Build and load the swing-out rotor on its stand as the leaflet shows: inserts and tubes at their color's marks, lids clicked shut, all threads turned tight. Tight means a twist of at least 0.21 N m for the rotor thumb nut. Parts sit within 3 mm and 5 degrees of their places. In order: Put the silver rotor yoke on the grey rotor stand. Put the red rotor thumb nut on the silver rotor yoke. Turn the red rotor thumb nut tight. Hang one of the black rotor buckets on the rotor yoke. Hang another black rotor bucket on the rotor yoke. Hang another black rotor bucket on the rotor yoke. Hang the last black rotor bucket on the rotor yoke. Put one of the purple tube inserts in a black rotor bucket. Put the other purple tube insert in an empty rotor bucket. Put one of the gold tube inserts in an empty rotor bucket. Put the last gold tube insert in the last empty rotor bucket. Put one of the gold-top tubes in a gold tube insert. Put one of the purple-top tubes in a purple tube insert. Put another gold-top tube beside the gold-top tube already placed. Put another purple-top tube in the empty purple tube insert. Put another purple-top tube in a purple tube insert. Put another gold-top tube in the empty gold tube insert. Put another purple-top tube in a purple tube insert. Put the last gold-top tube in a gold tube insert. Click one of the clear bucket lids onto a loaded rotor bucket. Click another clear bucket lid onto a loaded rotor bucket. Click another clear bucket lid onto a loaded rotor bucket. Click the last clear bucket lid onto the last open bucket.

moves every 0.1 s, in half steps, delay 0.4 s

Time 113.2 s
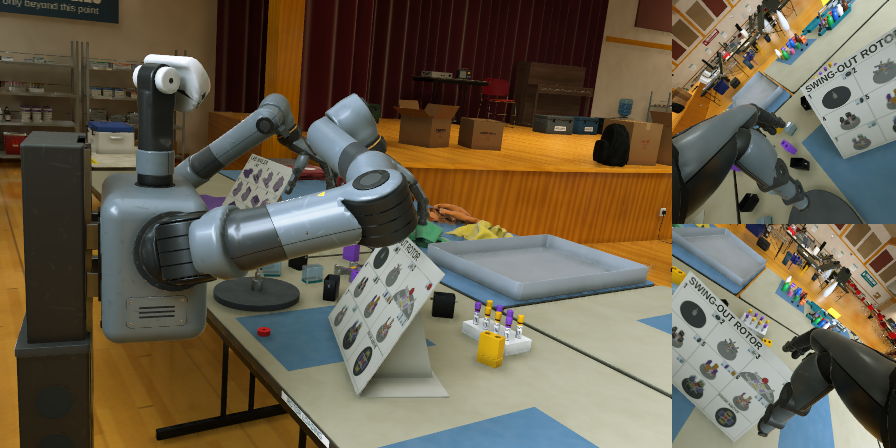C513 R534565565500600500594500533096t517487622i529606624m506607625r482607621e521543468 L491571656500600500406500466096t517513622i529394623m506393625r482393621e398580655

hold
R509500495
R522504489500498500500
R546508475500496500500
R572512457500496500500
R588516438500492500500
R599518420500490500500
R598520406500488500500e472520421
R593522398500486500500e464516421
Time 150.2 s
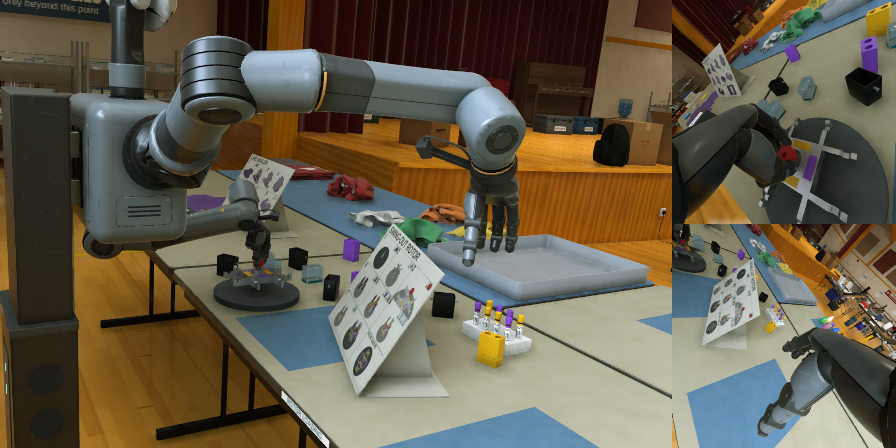C513 R562558485500600500544500590096t517487622i529606623m506607625r482607621e467503451 L458627677502600502482502402021t517472623i525435624m506434624r487458557e369604627

L500500500500524500500
L500502500500552500500
L498502501500582500500e426462540
L497502499498602501500
L497502499497614499500
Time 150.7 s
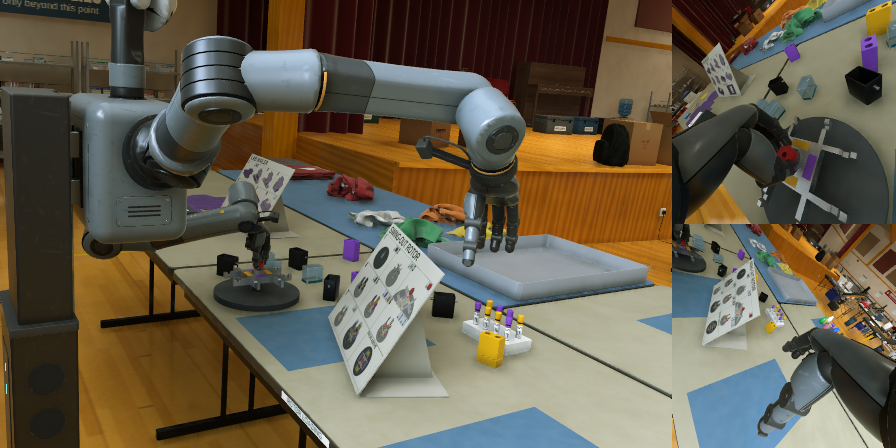C513 R562558485500600500544500590096t517487622i529606623m506607625r482607621e467503451 L458628677502600502475502403021t517472623i525435624m506434624r487458557e367604628

L498504501499614498500
L498504501499612498500
L497502502497608499500
L497504502498606501500e526432575
L499504503500608500500
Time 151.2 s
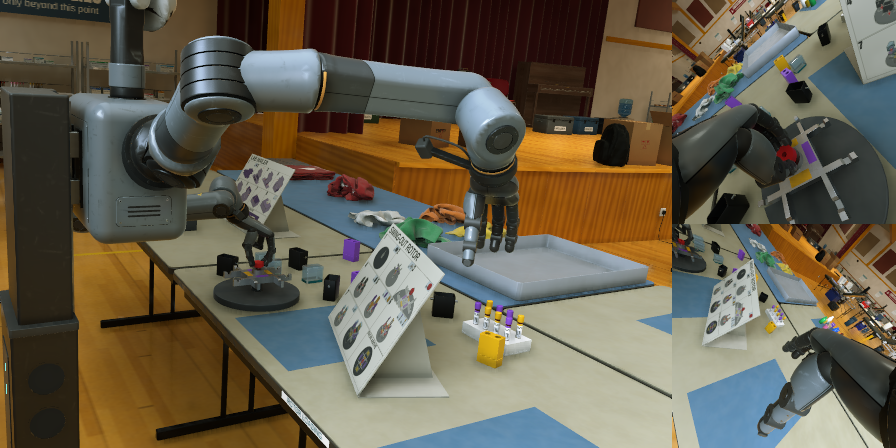C513 R561558485500600500544500590096t517487622i529606623m506607625r482607621e467503451 L458628676501600500412500453021t517472623i525435624m506434624r487458557e351593639

L499504503497612499500
L499504503497616499500
L499502503498618501500
L501502502499618503500
L501504502501620502500
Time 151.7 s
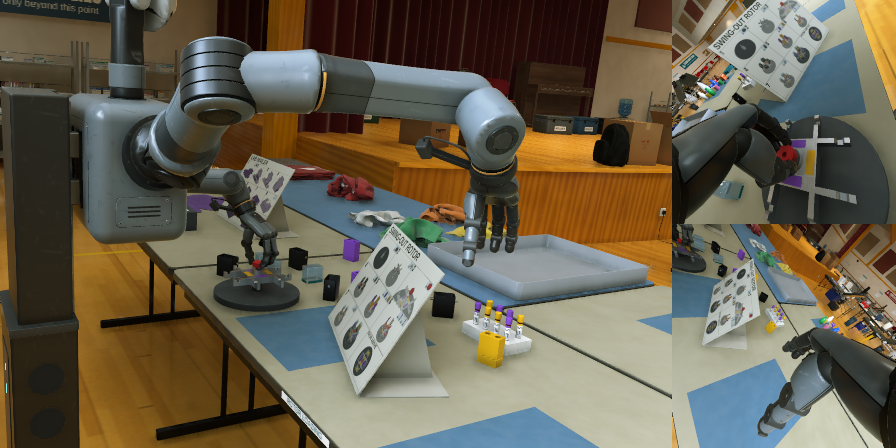C513 R561558485500600500544500590096t517487622i529606623m506607625r482607621e467504451 L457628677500600500414500551021t517472623i525435624m506434624r487458557e353573661

L503502501500618500500e602474518
L502502499499604503500e583452522
L502502499499584503500e561448520
L500502500501552502500e538466512
L500502500501522502500
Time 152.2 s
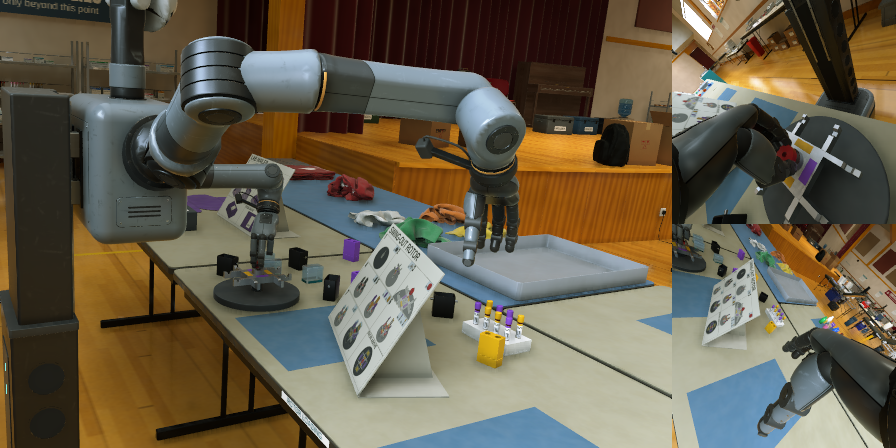C513 R562558485500600500544500590096t517487622i529606623m506607625r482607621e467503451 L457628677499600500517500599021t517472623i525435624m506434624r487458557e385569670

hold
hold
L500502500500498500500t503466487i499518494m500518492r500499499e499494503
L500502500500496500500t501484496i499508498m500509497r500499500e500488504
L502502499501496502500t500501500i500499500m500501500r500501500e502488503
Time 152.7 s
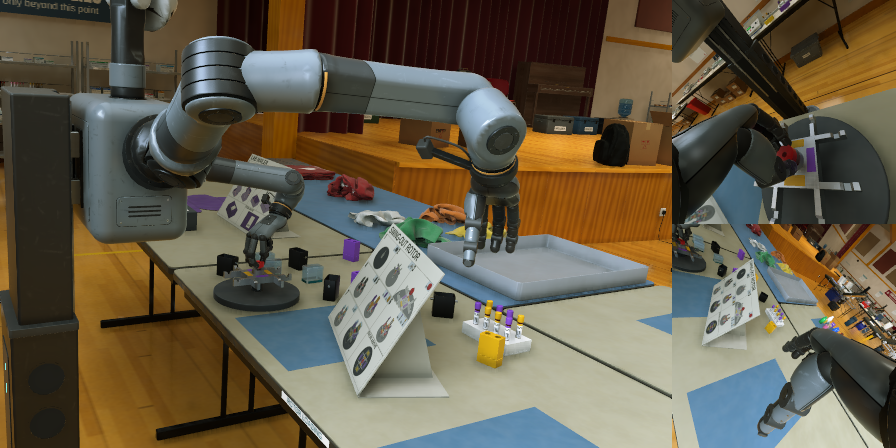C513 R562558485500600500544500590096t517487622i529606623m506607625r482607621e467503451 L457628678498600501555501583021t517472623i525435624m506434624r487458557e393561673

L502502499501492502500m500499500r500501501e499492503
L500502500500482500500t500501500i500498500m500498500e493494504
L500502500500464500500t500501500i500498500m500498500
L500502500500432500500t500503500i500497500m500496500
L497502499500404500500t500504500i500495500m500496500r500501504
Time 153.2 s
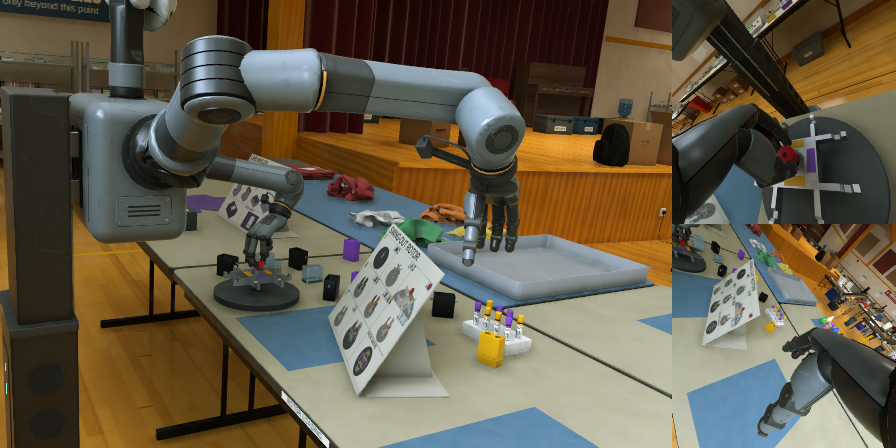C513 R561558485500600500544500590096t517487622i529606623m506607625r482607621e467503451 L457628678498600501553501585024t517475623i525434625m506433625r487458557e393559674

L497500499500390500500t501504500i500497500r500501505
L497498499500388500500t500502500i500498500r500501505
L497498499500388500500t500500501r500501505
L500498500500390500500t500499500r500501504
L502498499499402498500r500500503
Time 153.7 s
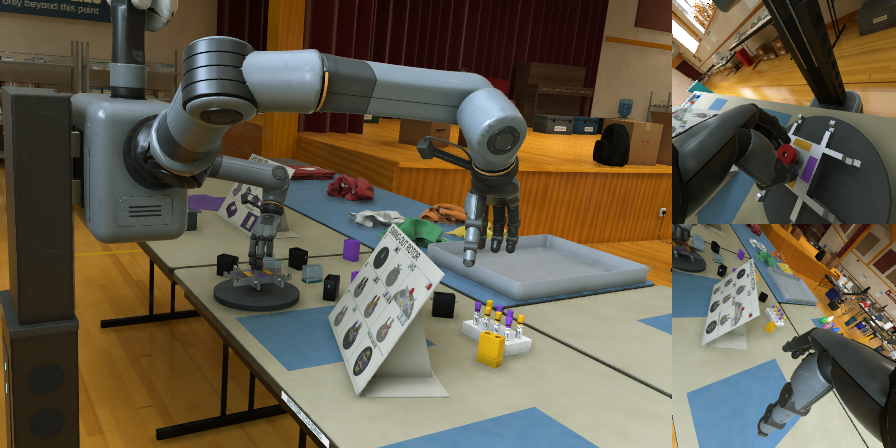C513 R562558486500600500544500590096t517487622i529606623m506607625r482607621e467503451 L457629677498600500496500600033t517478623i526429625m506429625r487459559e384558675

L499500498499414498500
L500500500502422499500
L499500498502430499500
L501498495499436498500e465508484
L503500493499438498500e455562471
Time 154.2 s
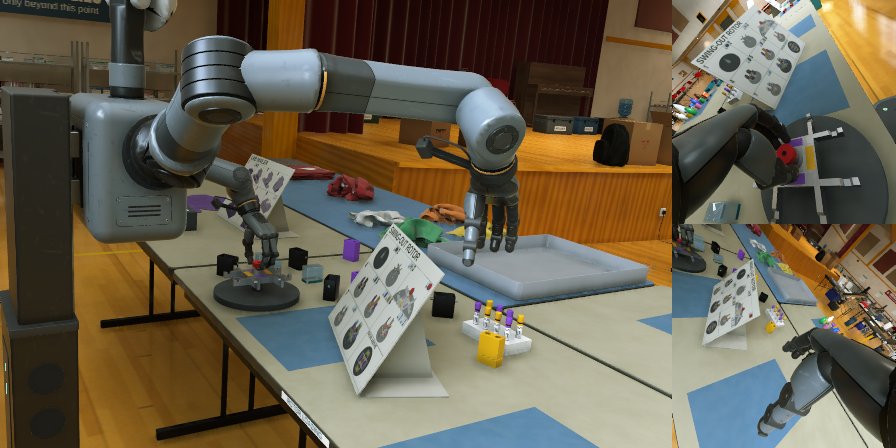C513 R562558485500600500544500590096t517487622i529606623m506607625r482607621e467503451 L457628677499600499415499552034t517479623i526428625m506428625r487460566e360548673

L501502497502428499500e453600456
L499500503502412499500
L500498504502402499500
L504498502503394501500
L503498501504388502500
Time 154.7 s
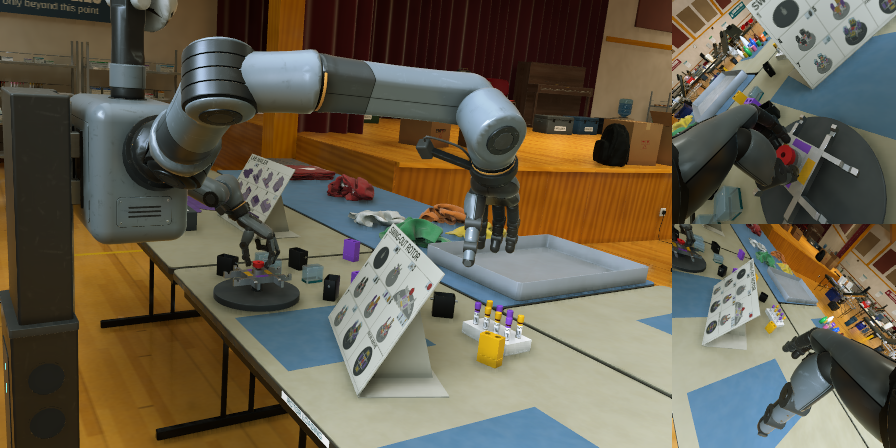C513 R562558485500600500544500590096t517487622i529606623m506607625r482607621e467503451 L457628676500600498401499483034t517479623i526428625m506428625r487460566e348553667

L503500501504386502500
L503500501503394501500
L503498498503412501500
L502498499502438503500e569538482
L502498499502468503500
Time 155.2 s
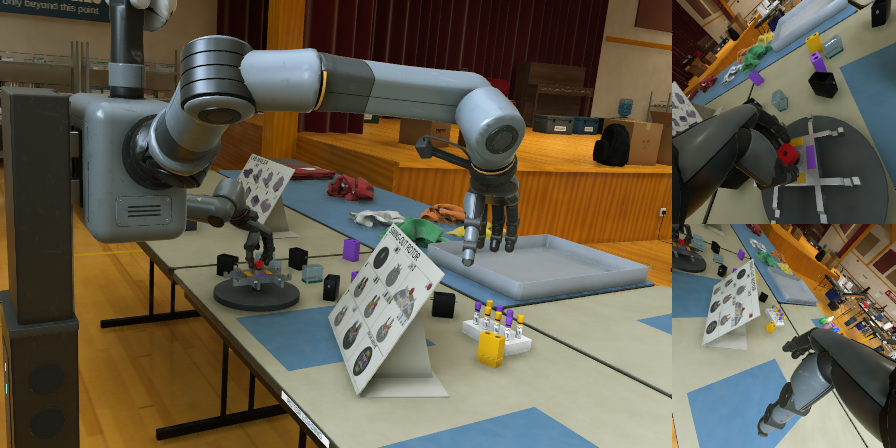C513 R562558485500600500544500590096t517487622i529606623m506607625r482607621e467503451 L457628677502600499450500413034t517479623i526428625m506428625r487460566e351579655

L500500500501490502500
hold
hold
L500498500500502500500t500496500i500504500m500505500
L502498499500506500500i500505500
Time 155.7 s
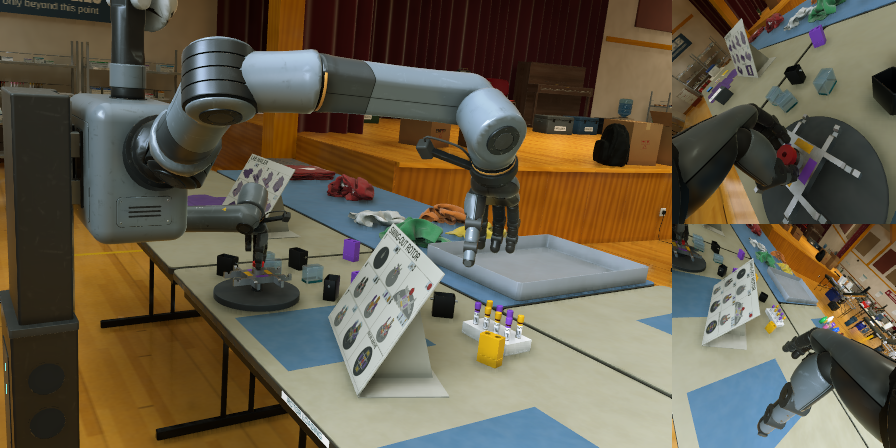C513 R562558485500600500544500590096t517487622i529606623m506607625r482607621e467503451 L458628677502600502507502400034t517479623i526428625m506428625r487460566e369594648

L500500500500518500500t500496500i500505500m500505500
L500500500500536500500t500499500i500501500m500501500
L498500501500570500500t500492498i500504499m500505498r500500499
L497502499500600500500t502478494i499510497m500510496r500500497e407422539
L496500500499612498500t503466487i499516495m500516493
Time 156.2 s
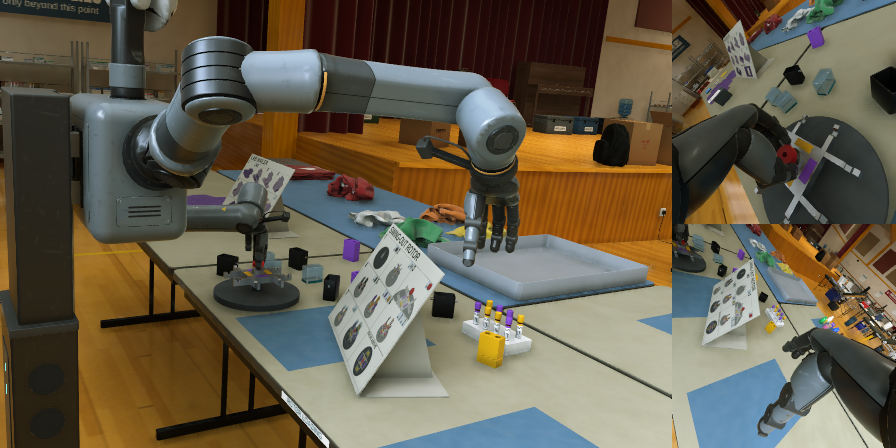C513 R562558485500600500544500590096t517487622i529606623m506607625r482607621e467503451 L458628677502600501503501400027t517475623i525432625m506432625r487460566e369594648

L496500500499616498500r500500497
L497500502499612498500t502470488i499515495m500516493r500500497e459376552
L498500501499608498500t501476491i499513496m500514495
L499500503499594498500t500480493i499510497m500512496r500500497
L498500504499576498500t500485495i499507498m500509497
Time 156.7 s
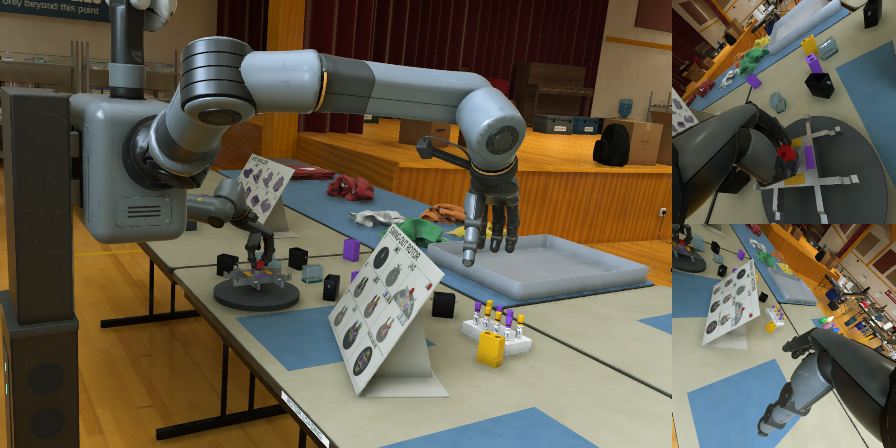C513 R561558485500600500544500590096t517487622i529606623m506607625r482607621e467503451 L458628676501600500431500428021t518472623i525435624m506433624r487460564e351578656

L497500507500566500500t500489497i500505499m500507498r500499497
L498500508500566500500t500491498i500504499m500506498
L500500507498570501500r500499498
L500500504497574499500t499490498r500499499
L500500504497582499500t499489498m500507498r500499499
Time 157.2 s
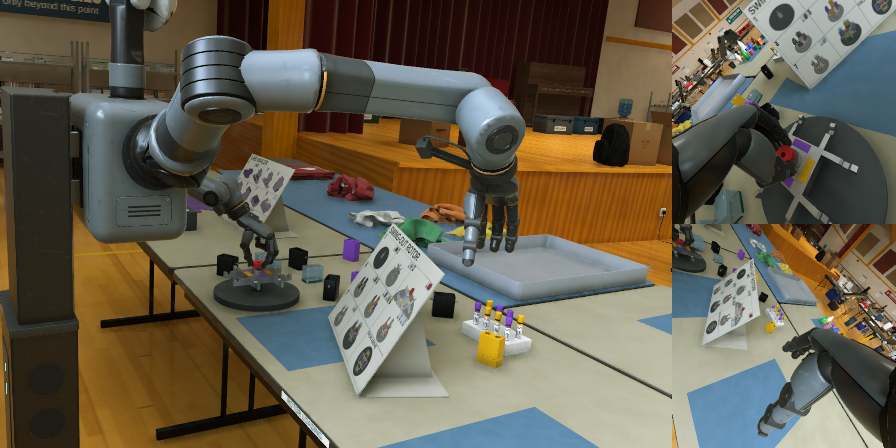C513 R562558485500600500544500590096t517487622i529606623m506607625r482607621e467503451 L457628676500600499400500507022t517472623i525435624m506433624r487460559e350547669

L500500504500596500500t499487497i500506499r500499499
L502500503500610500500m500508498
L504500502498616501500t499489497
L504500502498620501500t500490498i500505499m500507498
L503500501501618502500t499492498i500504499m500506498
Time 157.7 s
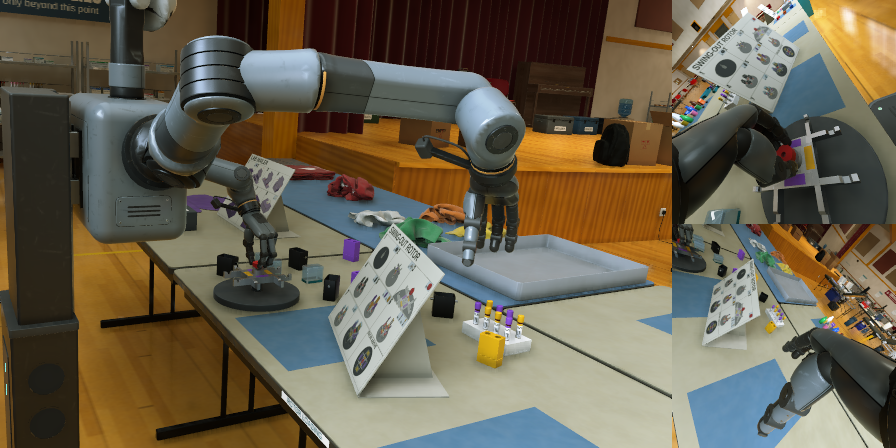C513 R561558485500600500544500590096t517487622i529606623m506607625r482607621e467503451 L457628677499600499429500570022t518473623i525434624m506433625r486458557e360550673

L504500500501612502500t499494498i500503499m500505498e588506496
R499500498 L505500497501596502500t499495499m500504499e573486501
L505500497501572502500t499494499m500504499e551474504
L503500498501536502500t499491498m500505498
L503500498500512500500t499488497i500504499m500506498
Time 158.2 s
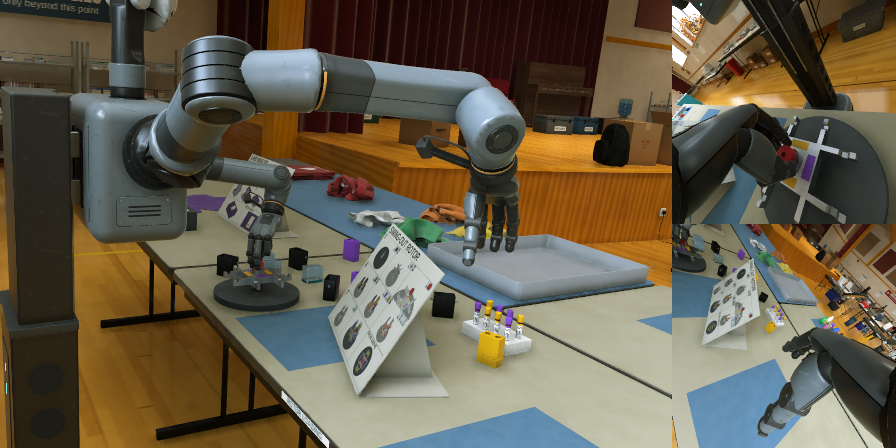C513 R562558486500600500544500590096t517487622i529606623m506607625r482607621e467503451 L457628678498600500537500593023t517474623i525435625m506433625r486457556e389561674

Lt499489497
hold
L501500497500494500500t499493499i500503500m500504499
L501500497500482500500t500499500i500501500m500501500
L502500496500460500500t500501500i500499500m500499500
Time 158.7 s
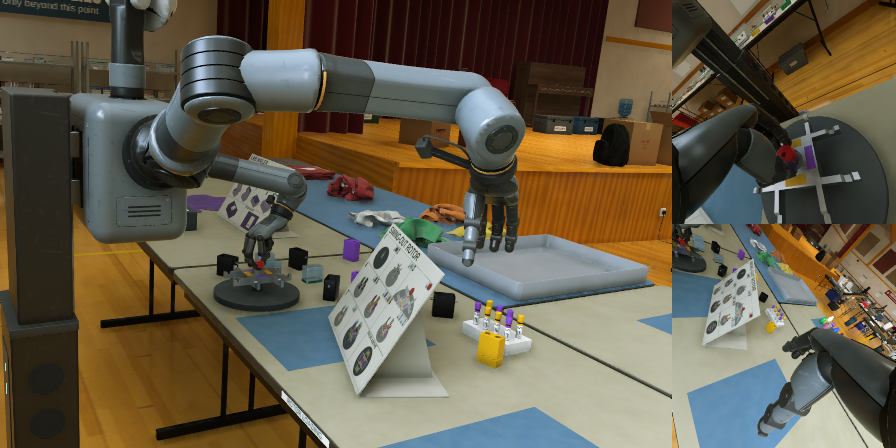C513 R561558486500600500544500590096t517487622i529606623m506607625r482607621e467503451 L457628678498600501565500576023t518473623i525435624m506433625r486457556e395558674

L502500496500424500500t500501500i500498500m500499500
L499500498498398501500t500501500i500498500m500498500e435486509
L498500501498388501500t500502500i500498500m500497500
L498500501500386500500t501503500i500497500m500496500
L497498499500384500500
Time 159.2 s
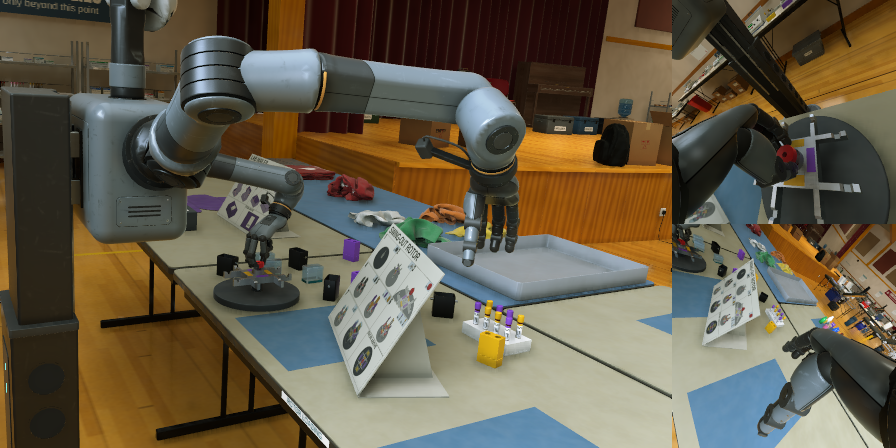C513 R562558485500600500544500590096t517487622i529606623m506607625r482607621e467503451 L457628677498600501537500593026t517475624i525433625m506432625r486457556e390558675

L499498498499388498500t500501500i500498500r500501503e411444495
L499498498501398497500r500501505
L497500499502406499500i500499500r500501505
R503500501 L499502498500420500500r500501506
L501500497499434498500r500501505
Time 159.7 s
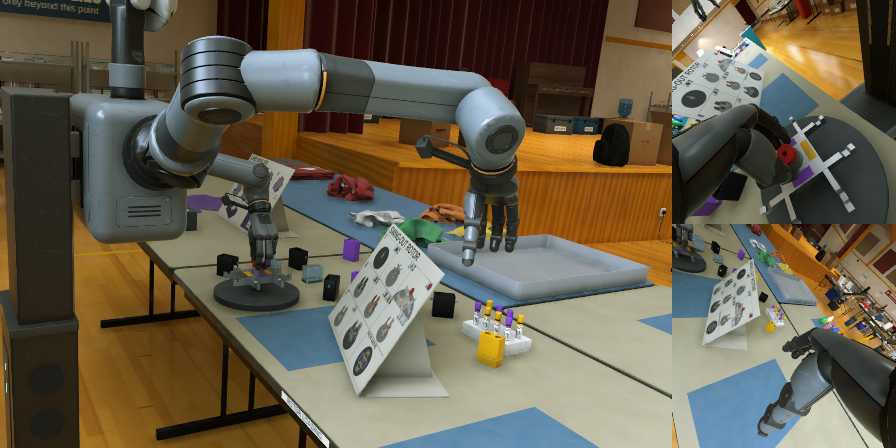C513 R561558485500600500544500590096t517487622i529606623m506607625r482607621e467503451 L457628677498600499445499584033t518479624i526430625m506428625r486457556e371552675

Re500498500 L499500498501440497500r500501504e473486490
Re500498500 L501500497501444497500e466520486
L500502493499440498500r500500501e457566475
L501502497500432500500e452600463
L499500503503424501500
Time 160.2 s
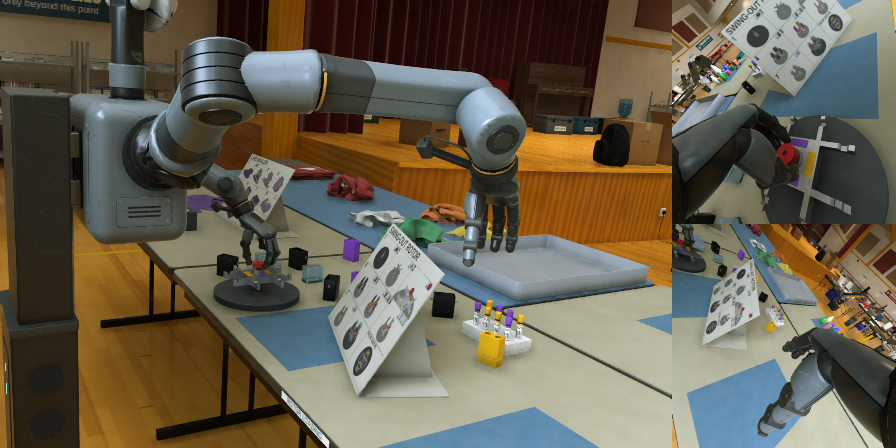C513 R562558485500600500544500590096t517487622i529606623m506607625r482607621e467504451 L457628677499600499402499522034t517478624i526428625m506428625r487459565e358538674

L500500504504412500500
L502500503503396501500
L502500503503388501500
L501500502503386501500
L502500499504398502500e583588467
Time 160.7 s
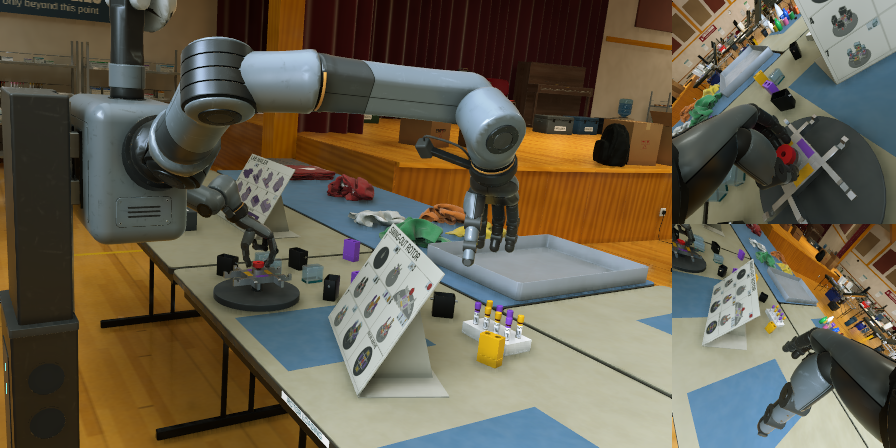C513 R561558486500600500544500590096t517487622i529606623m506607625r482607621e467504451 L457628676501600498409500459034t517478624i526428625m506428625r487460566e348555666

L502498499502418503500
L502498499502450503500
L501500497501480502500
hold
hold
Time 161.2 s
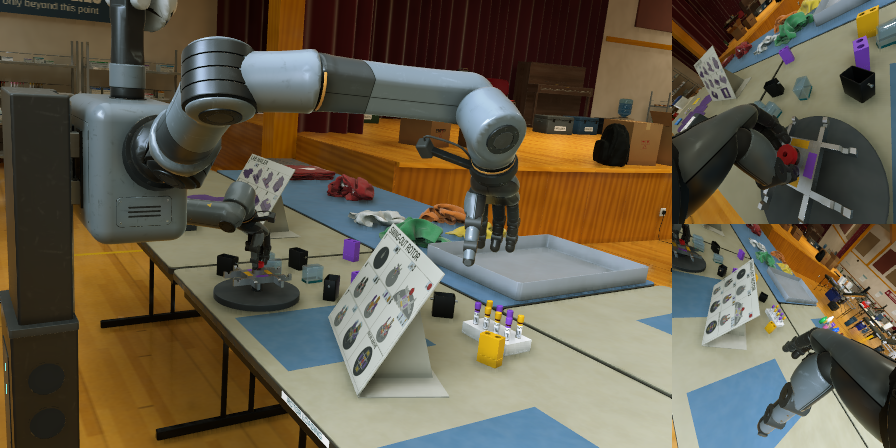C513 R562558485500600500544500590096t517487622i529606623m506607625r482607621e467503451 L458628677503600501483501401034t517478624i526428625m506428625r487460566e359585654

Lt500499500i500502500m500502500
L500500500501506502500t500495500i499505500m500506500
L500500500501518502500
L498500501500536500500t500495500
L498500501497566499500t500491498i500505499m500504498r500500499e437444526
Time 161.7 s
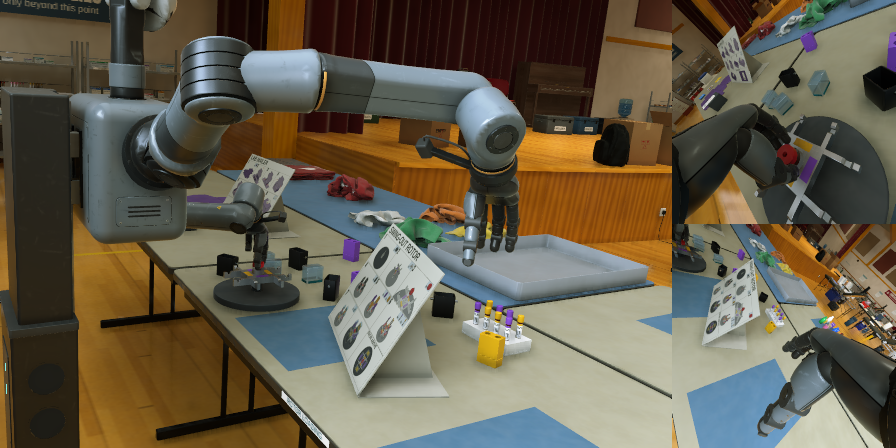C513 R561558485500600500544500590096t517487622i529606623m506607625r482607621e467503451 L458628677502600502499502400034t517478624i526428625m506428625r487460566e366590652

L498500501497594499500t501480494i499510497m500509496r500500497
L497500499499608498500t502476492i499512496m500511495
L497500499501612497500t501480494i499510497m500509497r500500497e444382543
L500500500499612498500i499512497m500510497r500500497
L501502497497606499500t501482495
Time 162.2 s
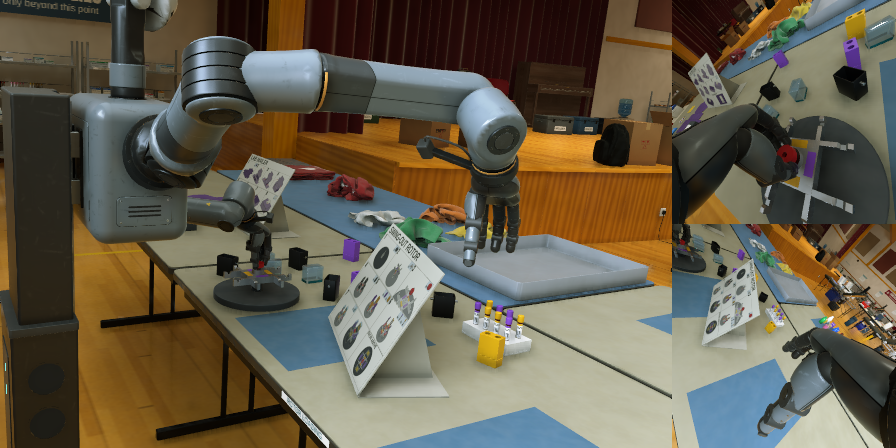C513 R562558485500600500544500590096t517487622i529606623m506607625r482607621e467503451 L458628677501600500461501408024t518474624i525433625m506433625r487460566e358583655

L500500500499588498500t501483495i499510497m500509497r500500497e532380546
L499500503499570498500t502485496i499508498m500507498
L498500504500560500500t502487497i499507498m500506498r500499497
L498500504500558500500t501489498i500506499m500505499
L499500503500564500500t500490498m500504499r500499498
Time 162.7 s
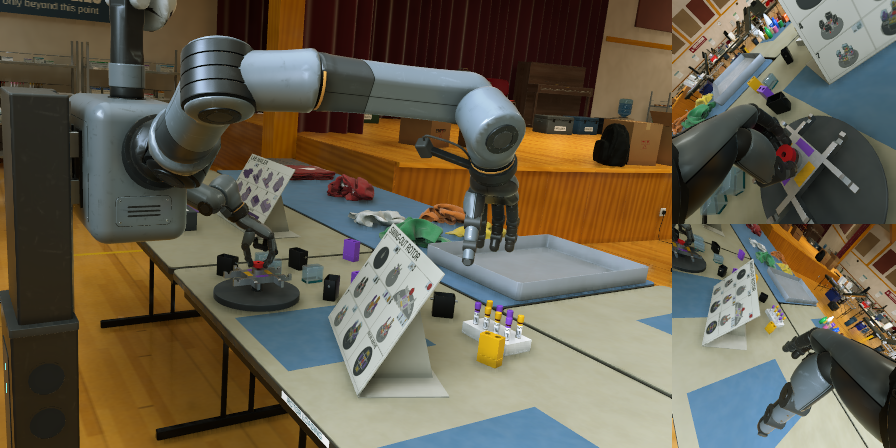C513 R561558486500600500544500590096t517487622i529606623m506607625r482607621e467503451 L457628676500600499401500485023t516473623i525434625m506434624r487459561e349552667

L501500502498568501500t499491498i500506499r500499498
L500500500498574501500t499493498
L500500500498588501500t499494499i500504499m500503499
L500500500498604501500t499496499m500502499r500500501e578558509
L500500500499610503500r500500502
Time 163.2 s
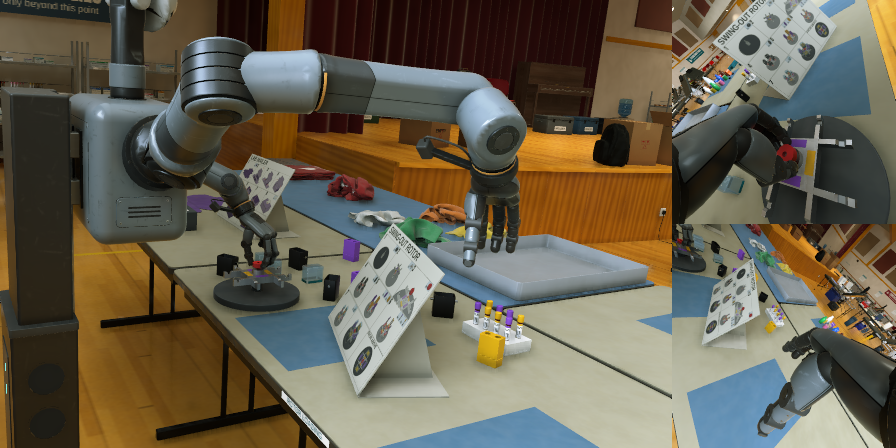C513 R562558485500600500544500590096t517487622i529606623m506607625r482607621e467503451 L457628677500600500410500543024t518473624i525433625m506434625r487458557e358540673

L500500500501612502500
L500500500501614502500t500493499m500503499e598526500
L500500500501610502500t500490498i500505499m500504499
L500500500501592502500t500489497i500506498m500505498r500500499
L502500499502568503500
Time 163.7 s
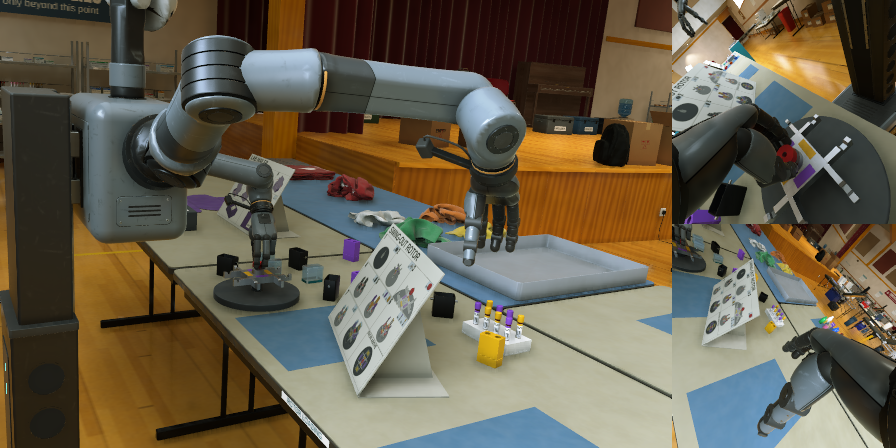C513 R562558486500600500544500590096t517487622i529606623m506607625r482607621e467503451 L457628677499600500476500597025t517475624i525433625m506434625r487458558e374554675

L500500500502538503500t500490498m500504499
L500498500t500489498i500507499m500504499
Lt500484496i499509498m500507498
Lr500499499
L499500498500496500500t500490497i500506498m500505498
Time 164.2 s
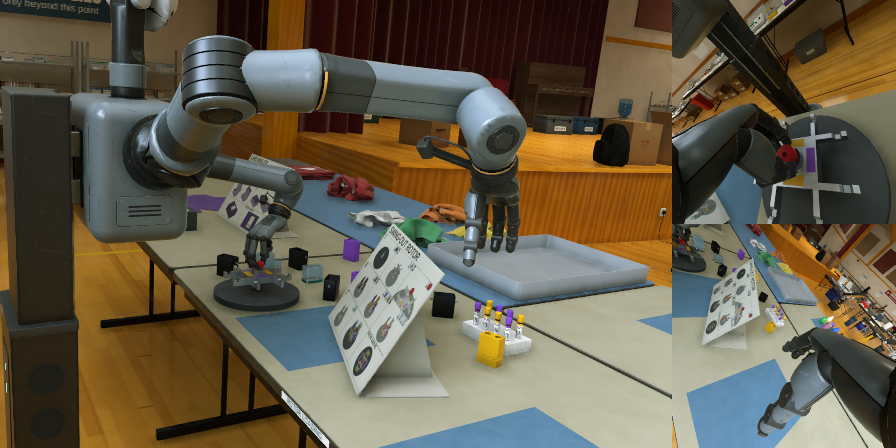C513 R562558486500600500544500590096t517487622i529606623m506607625r482607621e467503451 L457628678499600501554500584024t517474623i525433624m506434624r487458557e393558674

L499500498500484500500t500497500i500502500m500501500r500501500
L499500498500464500500t500501500i500499500m500499500r500501501
L499500498500430500500t501501500i500498500m500498500e457492507
L499500498500402500500t501501500i500497500m500497500
L497500499498392501500t501501500i500497500m500497500
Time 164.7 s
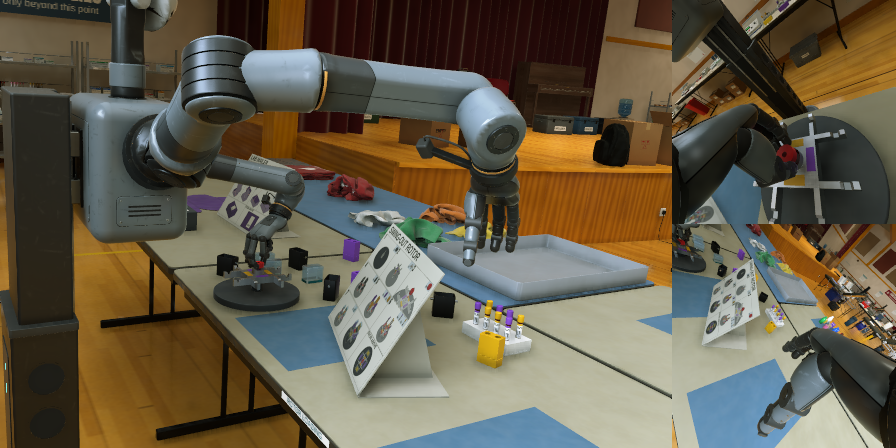C513 R562558486500600500544500590096t517487622i529606623m506607625r482607621e467503451 L457628678498600501554500584024t517474623i525434625m506434625r486457556e394558674

L497500502500386500500t501503500i500496500m500496500
L498498501500386500500e405458497
L499498498499392498500t500501500r500501503
L500500500501402497500r500501505
L498502501502412499500r500501505
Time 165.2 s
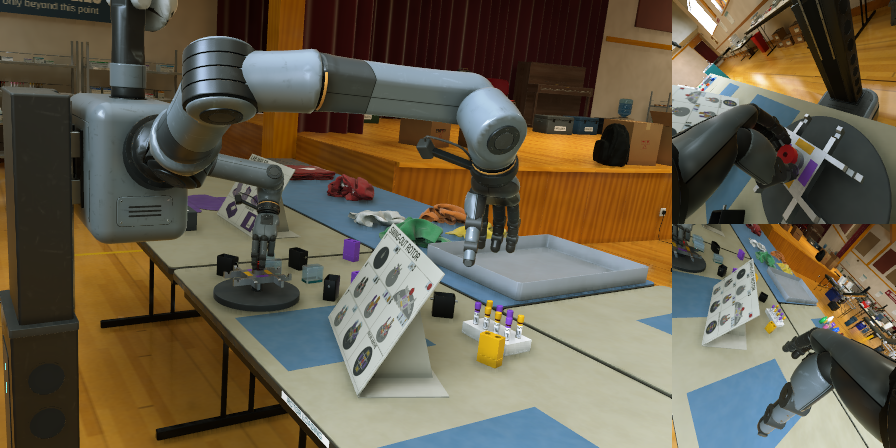C513 R562558486500600500544500590096t517487622i529606623m506607625r482607621e467503451 L457629677497600500479499598030t517477624i526430625m506431625r487458557e380556675

L498500501500422500500r500501505
L500500500499432498500r500501504
Re500502500 L501500497501438497500r500500503e470490490
L501500495501440497500r500500502e461528481
L500500493499434498500e452582466
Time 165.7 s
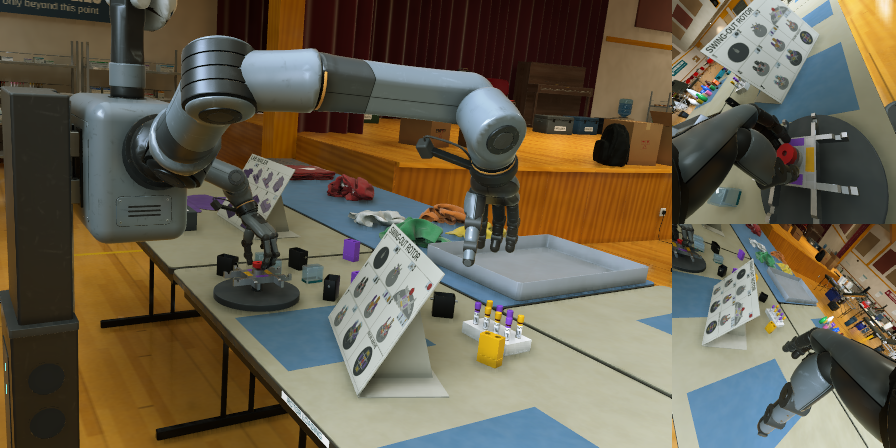C513 R562558485500600500544500590096t517487622i529606623m506607625r482607621e467503451 L457628678498600499407499536034t517479624i526428625m506428625r487459563e358541673

L499500498502420499500
L499500505503408501500
L500500504503398501500
L502500503503390501500
L502500503503388501500
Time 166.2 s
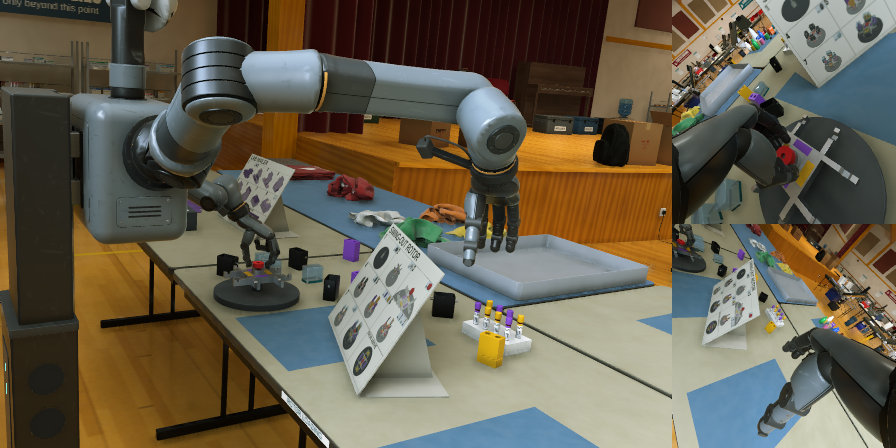C513 R562558485500600500544500590096t517487622i529606623m506607625r482607621e467504451 L458628676500600498402500482034t517479624i526428625m506428625r487460567e350547669

L503500501503394501500
L501500497504410502500
L501500497502434503500
L501500497501466502500
L499500498501490502500
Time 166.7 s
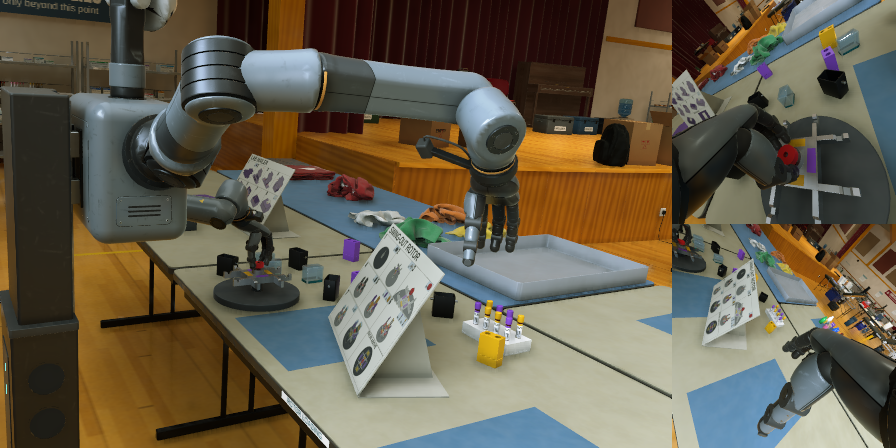C513 R562558485500600500544500590096t517487622i529606623m506607625r482607621e467503451 L458628677503600499460500408034t517479624i526428625m506428625r487460567e353579656

hold
hold
Lt500496500i500505500m500504500
L501500502500506500500t500494500i499506500m500505500
L501500502500518500500m500505500
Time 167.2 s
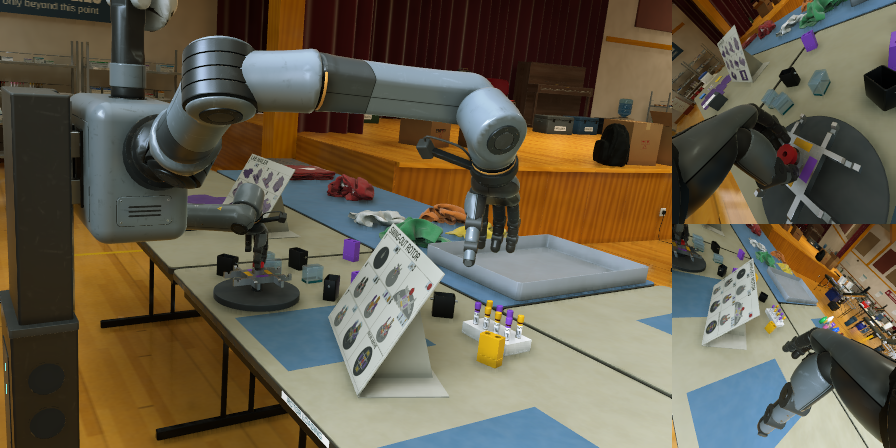C513 R562558485500600500544500590096t517487622i529606623m506607625r482607621e467503451 L458628677502600502499502400034t517479624i526428625m506428625r487460567e366591650

L500500500500536500500t500490498i500505499m500505499r500500499e467472520
L498500501500566500500t501479494i499509497m500509496r500500497
L498500501500594500500t502475491i499511496m500511495
L497500502500608500500t501479493i499508497m500509496r500500497e423400539
L497500502499612498500t501480494i499508498m500509497r500500497
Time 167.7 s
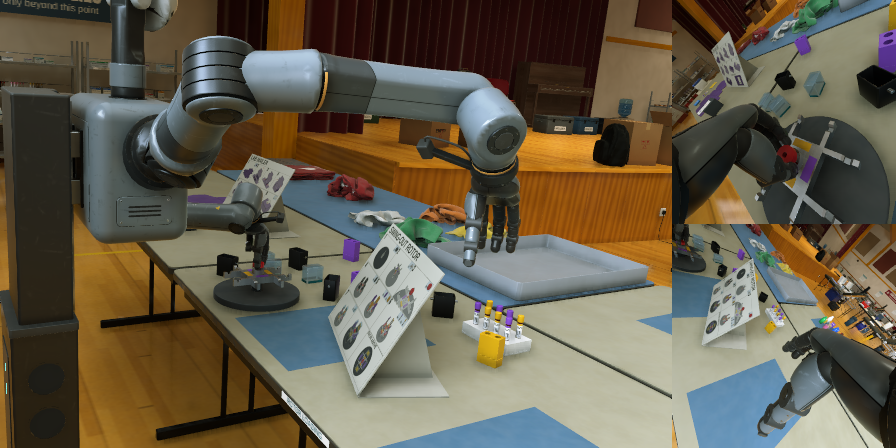C513 R562558485500600500544500590096t517487622i529606623m506607625r482607621e467503451 L458628677502600501485502401024t517474624i525434625m506433625r487460566e362588652

L498500501497610499500t500482495r500500497
L500500500497606499500t500484495i499508498m500509497r500500497e506364557
L499500503499588498500t500486496i500507498m500507497r500500497
L498500504499570498500t501487497i500505499m500506498
L499500505500560500500t501488497i500504499r500499498
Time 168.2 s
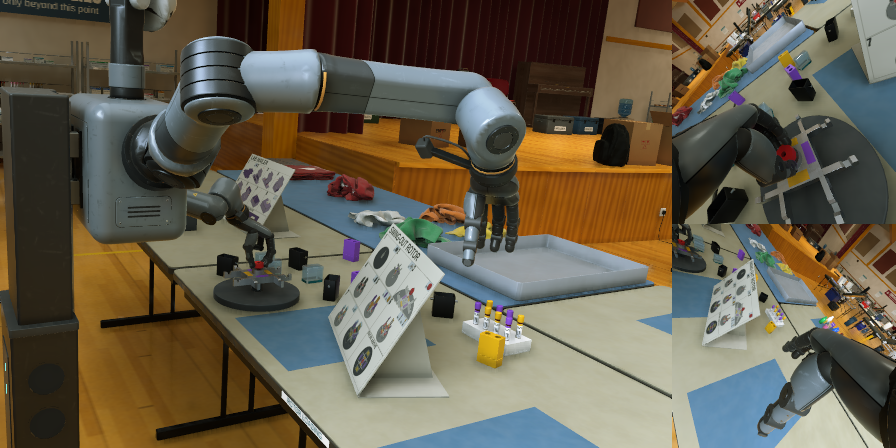C513 R561558485500600500544500590096t517487622i529606623m506607625r482607621e467503451 L458629676501600499415500448021t518472623i525435624m506433624r487460562e348568660

L499500505500560500500r500499498
L499500505500566500500
L500500504497572499500t499487497i500506499r500499499e538522512
L501500502497578499500t499486497m500507498
L503500501500592500500r500498499
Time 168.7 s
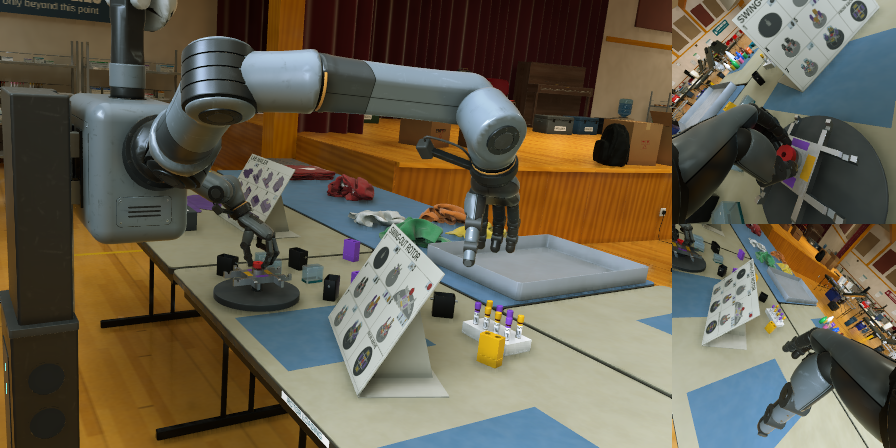C513 R562558485500600500544500590096t517487622i529606623m506607625r482607621e467503451 L457629677499600500403499524022t518473623i525434624m506433624r487459558e355542672

L503500501500604500500t499488497m500506498
L503500501498610501500t499491498i500504499m500505499
L503500501498612501500t499494498i500503499m500504499e598530504
L502500499498614501500t499496499i500502499m500503499r500501501
L502500499501606502500t499496499i500501499m500502499r500501502
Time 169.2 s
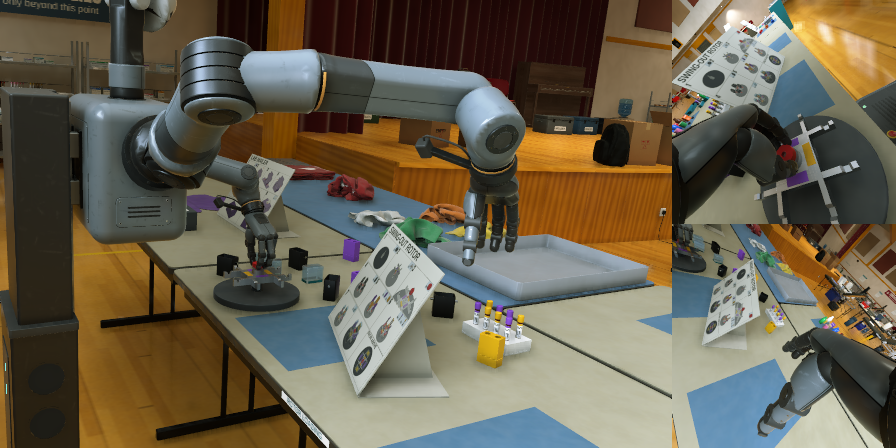C513 R561558485500600500544500590096t517487622i529606623m506607625r482607621e467504451 L457629677499600500441499581022t518472624i525434625m506433624r486457556e365550674

L502500499501590502500t499494499i500502500m500503499
L502498499501568502500t499490498i500504500m500505499
L501498497501534502500t500485496i500506499m500507498
Lt500487497r500500499
Lt499490498i500504499m500505499
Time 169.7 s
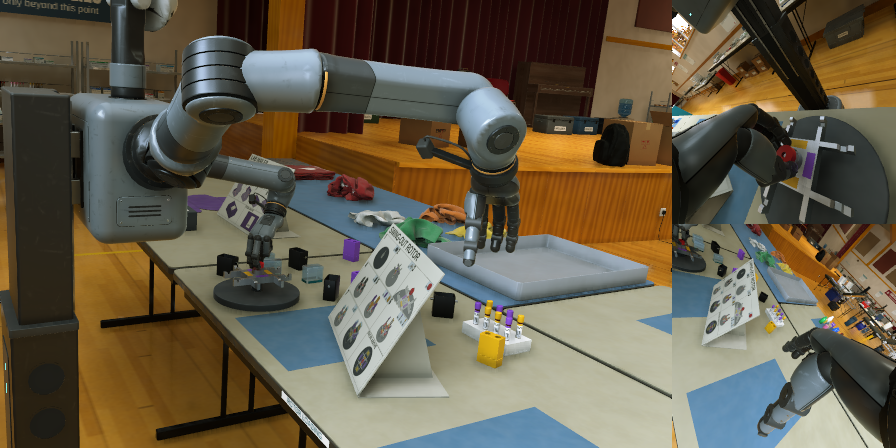C513 R562558486500600500544500590096t517487622i529606623m506607625r482607621e467503451 L457629678498600501543500590024t517474624i525434624m506433624r487458558e391559674

Lt499493498i500502499m500503499
L502500496500496500500t499495499i500501500m500502499
L502500496500482500500t500499500i500501500m500501500
L501500497500460500500t501500500i500499500m500499500r500500501
L501500497500428500500t500501500i500499500m500499500
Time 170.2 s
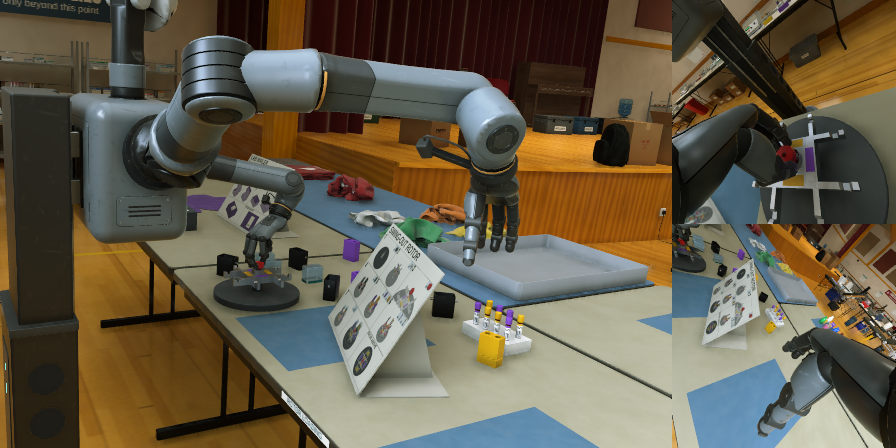C513 R562558486500600500544500590096t517487622i529606623m506607625r482607621e467503451 L457628678498600502555500583023t517474624i525435625m506433625r486458557e394559674

L499500498500402500500t500501500i500498500m500498500e430486507
L500500500499394498500t500501500i500498500m500497500
L498500501499390498500t501503500i500496500m500496500
L497500499499390498500e407456497
L497498499499392498500i500497500r500501501
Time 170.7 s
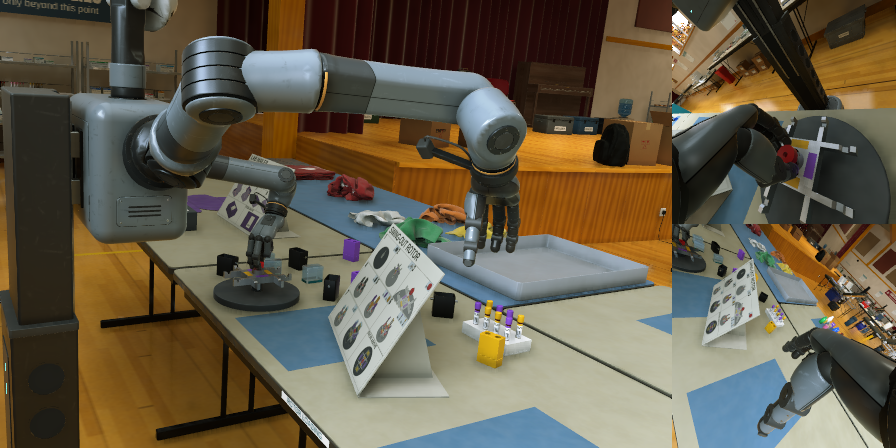C513 R562558485500600500544500590096t517487622i529606623m506607625r482607621e467503451 L457629677497600501508499600028t517477624i525433625m506432625r487458558e384558675

L498500501500398500500t500500499r500501504
L498500501502408499500r500501505
L500500500502420499500t499499500r500501506
L500500500501432497500r500501505e468476489
L501500497499438498500e465512484
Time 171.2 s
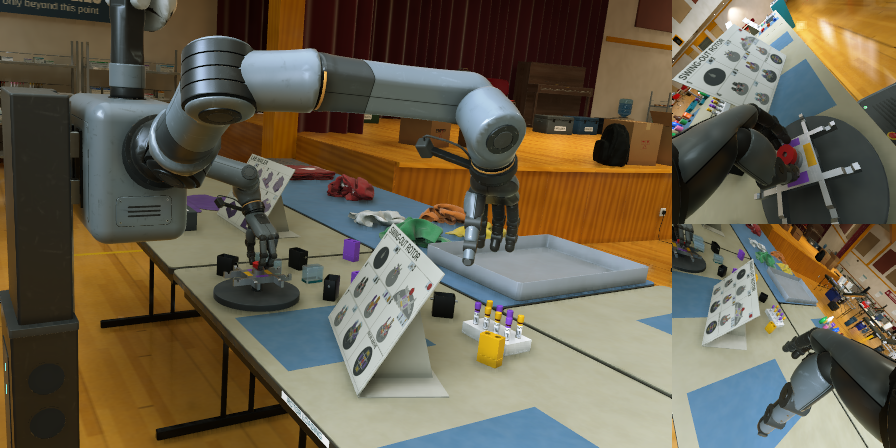C513 R562558485500600500544500590096t517487622i529606623m506607625r482607621e467503451 L457629677498600499420499560034t517479624i526428625m506428625r487459559e362546674

L500500496499438498500e457552475
L501502497502428499500e449598458
L499500503502418499500
L499498505503406501500
L500500504503396501500
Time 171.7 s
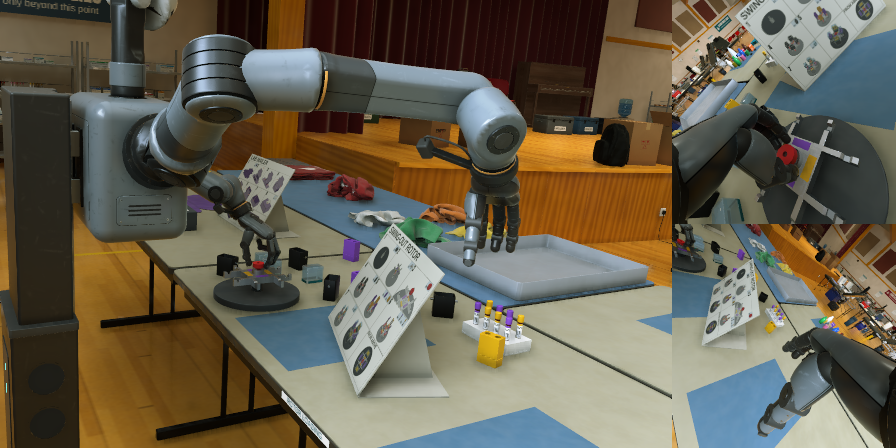C513 R562558485500600500544500590096t517487622i529606623m506607625r482607621e467503451 L458629676499600498400499498034t517478624i526428625m506428625r487460566e352545670

L501500502504390500500
L503500501504390502500
L502500499504402502500
L502500499503420501500
L500500500501446502500
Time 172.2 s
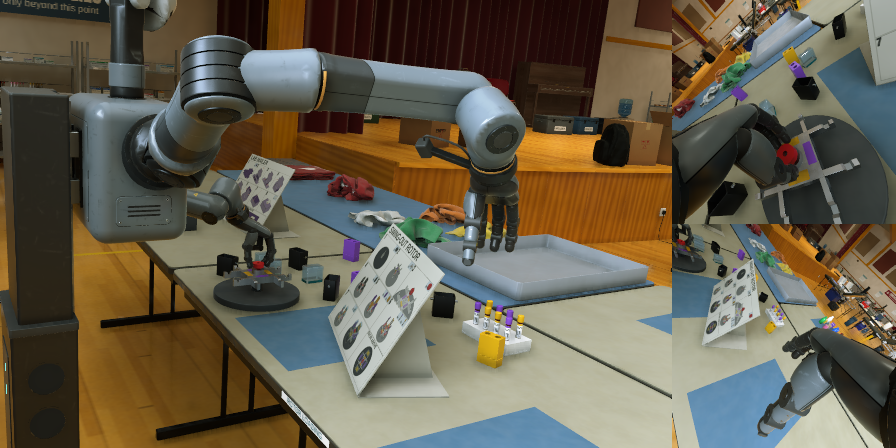C513 R561558485500600500544500590096t517487622i529606623m506607625r482607621e467503451 L457629677502600498431500427034t517478624i526428625m506428625r487460566e348570659

hold
hold
L498500501501500502500
hold
Lt500496500i500504500m500504500
